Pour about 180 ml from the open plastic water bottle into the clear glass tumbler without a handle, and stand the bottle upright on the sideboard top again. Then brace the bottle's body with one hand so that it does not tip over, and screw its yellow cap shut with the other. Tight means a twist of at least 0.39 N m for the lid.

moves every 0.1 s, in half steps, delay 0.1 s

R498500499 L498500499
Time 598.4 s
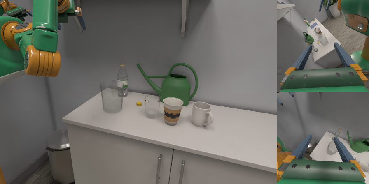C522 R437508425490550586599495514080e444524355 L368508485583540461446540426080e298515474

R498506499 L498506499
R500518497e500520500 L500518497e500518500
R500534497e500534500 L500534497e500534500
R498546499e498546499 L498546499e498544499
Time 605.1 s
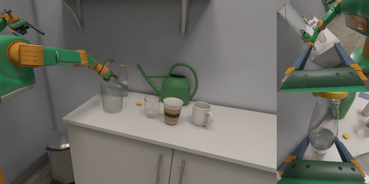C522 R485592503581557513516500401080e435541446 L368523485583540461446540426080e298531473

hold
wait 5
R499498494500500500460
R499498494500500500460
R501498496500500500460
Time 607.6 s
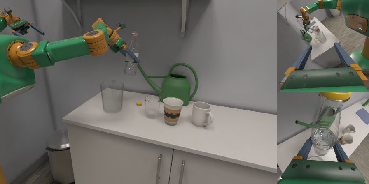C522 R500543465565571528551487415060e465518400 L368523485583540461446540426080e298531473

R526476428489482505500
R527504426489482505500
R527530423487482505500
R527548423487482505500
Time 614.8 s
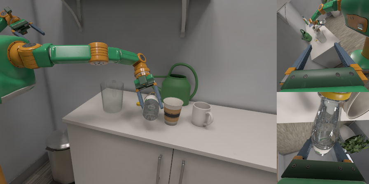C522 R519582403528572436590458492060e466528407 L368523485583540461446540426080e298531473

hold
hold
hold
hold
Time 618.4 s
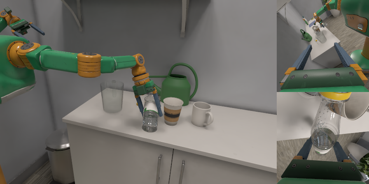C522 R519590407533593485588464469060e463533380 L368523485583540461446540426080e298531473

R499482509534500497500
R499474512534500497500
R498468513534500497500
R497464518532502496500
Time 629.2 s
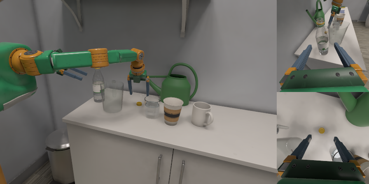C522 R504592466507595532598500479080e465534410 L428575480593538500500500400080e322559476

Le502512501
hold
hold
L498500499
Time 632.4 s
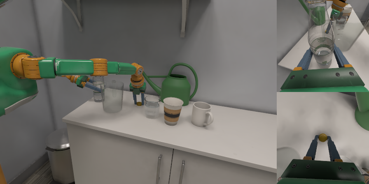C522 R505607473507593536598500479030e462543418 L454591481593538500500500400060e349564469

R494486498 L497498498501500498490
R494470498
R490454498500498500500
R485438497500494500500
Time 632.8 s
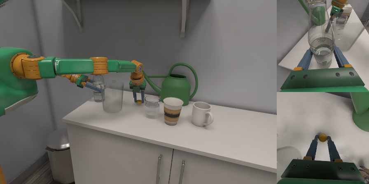C522 R504601473508593536598500479030e463540416 L454591481593537500500500400060e349564469

R480420498502492501500
R471410499502490501500
R460410499499486502500
R449416496499484502500
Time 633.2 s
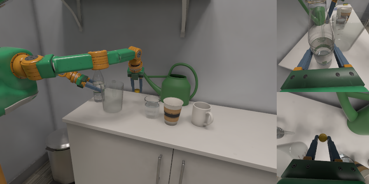C522 R499582473505593537599499487030e464532411 L454591481593537500500500400060e349564469

R436424497500482503500
R425434496500478503500
R412444497499476502500
R405450497498476503500
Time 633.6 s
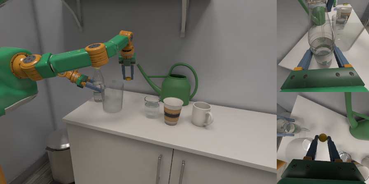C522 R484567472501593537600498503030e464527405 L454591481593537500500500400060e349564469

R402450497499476504500e496480492
R403450496499474504500e494476498
R406450495499472504500
R413450495499474504500
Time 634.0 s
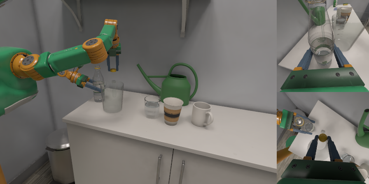C522 R464556471494593536598498521030e463523404 L454591481593537500500500400060e349564469

R427456496499476504500
R443466497499480504500 L497498498
R462474498499486502500
R477482498499490502500
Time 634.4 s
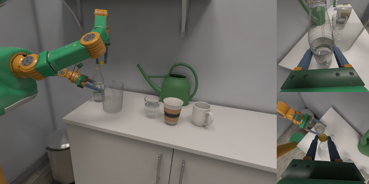C522 R452549470488593534594499535030e462519406 L454591481593537500500500400060e349564469

R487492498
hold
hold
R493502507
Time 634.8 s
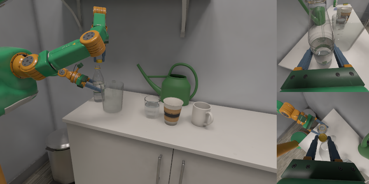C522 R451548470486593534593500537030e461518407 L454591481593537500500500400060e349564469

R487504518
R481506531
R479510537503500500500
R480516532
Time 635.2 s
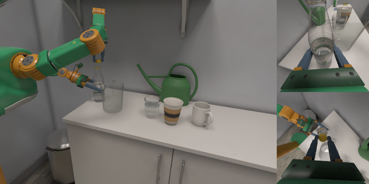C522 R448549477486593533593500537030e460517412 L454591481593537500500500400060e349564469

R485518521
R490514510
R496510502
hold
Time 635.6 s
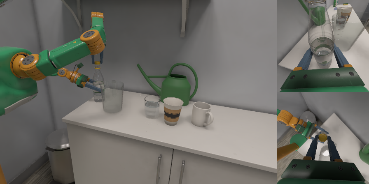C522 R446553480486593534593500537030e459518414 L454591481593537500500500400060e349564469

R497500498
hold
hold
R497500498
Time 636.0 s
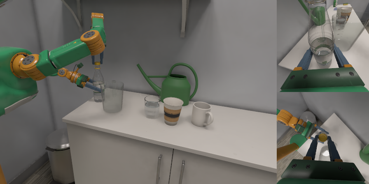C522 R446553480486593534593500537030e460518413 L454591481593537500500500400060e349564469

R498504499
R498508499
R497508498
R497508498
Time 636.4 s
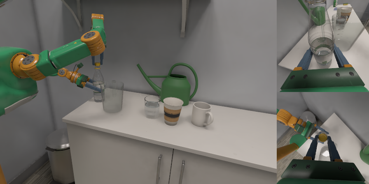C522 R446554480486593534593500537030e460519413 L454591481593537500500500400060e349564469

R497500498
hold
hold
hold
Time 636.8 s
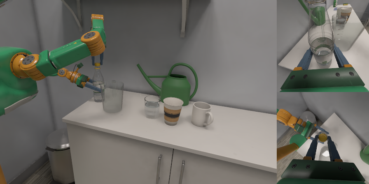C522 R446554480486593534593500537030e460519413 L454591481593537500500500400060e349564469

hold
hold
hold
R498498499
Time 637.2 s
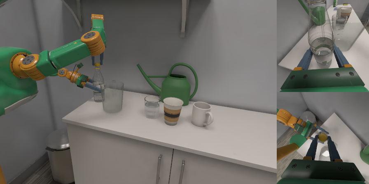C522 R446554480486593534593500537030e460519413 L454591481593537500500500400060e349564469

R500498497
R498500496
R497502498
R497504498
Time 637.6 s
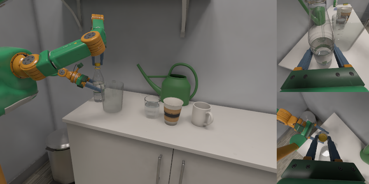C522 R446554480486593534593500537030e460519413 L454591481593537500500500400060e349564469

R497506498
R497508498
R498508499
R498506499
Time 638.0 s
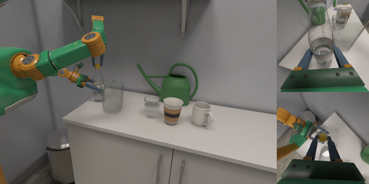C522 R446556480487593535593499537030e460520413 L454591481593538500500500400060e349564469

R497500498
hold
hold
hold
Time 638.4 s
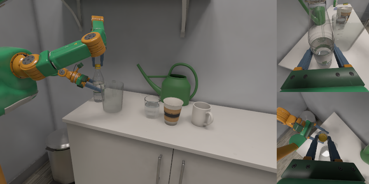C522 R446556480487593534593500537030e460520413 L454591481593538500500500400060e349563469

hold
hold
R496500499500500500513
hold
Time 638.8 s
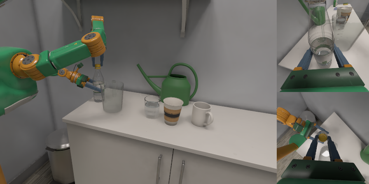C522 R446556480487593535593499537032e460520413 L454591481593538500500500400060e349564469

hold
hold
R497498498497498500500
R497498498494498498500
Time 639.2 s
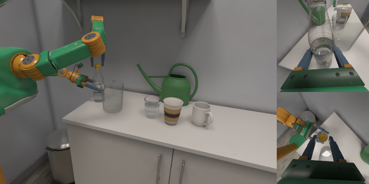C522 R446556480486593533593500537043e460520413 L454591481593537500500500400060e349564469

R497500498489500495500
R497502498483500493500
R498502499479500492500
R498502499475500490500
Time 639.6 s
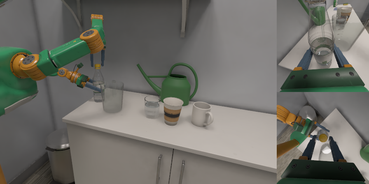C522 R446556480490597521593501538043e456517420 L454591481593537500500500400060e349564469

R498502499475500487500
R497502498476500488500
R497500498480500491500
R497498498487500494500
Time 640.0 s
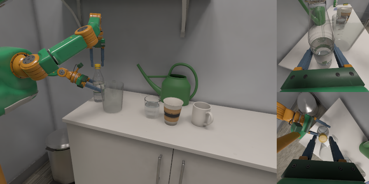C522 R446556480498600503593501538043e448514430 L454591481593537500500500400060e349564469

R497500498493482495500
R498500499497442498500
R497500498500414500500
R497500498500404500500
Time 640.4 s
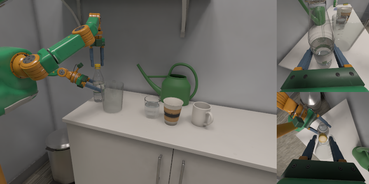C522 R446556480499600499572501570043e446515433 L454591481593537500500500400060e349564469

R498500496500402500500
R497500498500404500500
R497500498500404500500
R497500498500404500500
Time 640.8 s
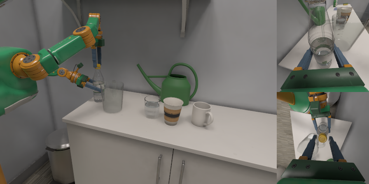C522 R446556480500600499505501600043e446516433 L454591481593537500500500400060e349564469

R497500498500404500500e497496500
R497498498500404500500
R498498496500422500500
R498500496500462500500
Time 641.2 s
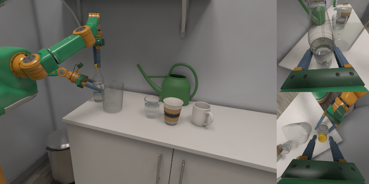C522 R446556480500600500440500580043e446515433 L454591481593537500500500400060e349564469

hold
R497500498500500500500
hold
R497500498500500500460
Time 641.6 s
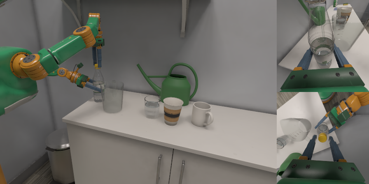C522 R446556480500600500437500578043e446516433 L454591481593537500500500400060e349564469

R497500498500500500460
R497500498500500500467
hold
R497500498500512500500
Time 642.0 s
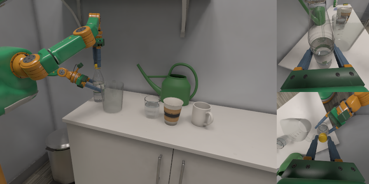C522 R446556480500600499437500578030e446516433 L454591481593537500500500400060e349564469

R497500498500534500500
R497500498501560498500
R497500498501586498500
R498500499501600498500
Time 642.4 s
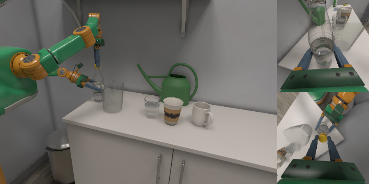C522 R446557480500600499477501597030e446515433 L454591481593537500500500400060e349564469

R498500499501606498500e494492498
R498500499501608498500
R498500499501606498500
R498500499501604498500
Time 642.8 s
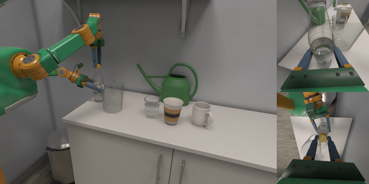C522 R446557480499600499555501583030e446514432 L454591481593538500500500400060e349564469

R497500498501606498500
R497500498500608497500
R498498499500606497500
R498498499500606497500
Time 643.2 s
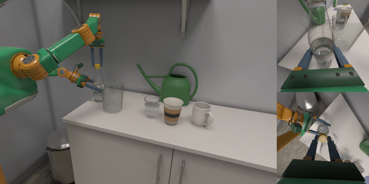C522 R446557480499600499599501517030e445513432 L454591481593537500500499400060e349564469

R498500496500606497500e493490500
R498500496500606497500
R498498496500606497500
R497500498500606497500
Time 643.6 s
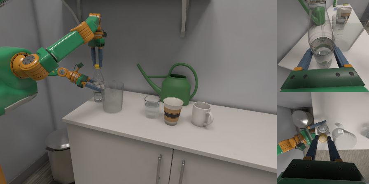C522 R446557480499600500580501439030e445511431 L454591481593538500500499400060e349564469

R497500498500606497500
R500500497498606499500
R500500497500606500500
R497498498500596497500
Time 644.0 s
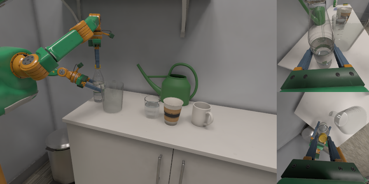C522 R446557480499600500510500401030e444510431 L454591481593538500500499400060e349563469

R497498498498574499500
R497498498500556500500
R498498496501546498500
R498498496498542499500
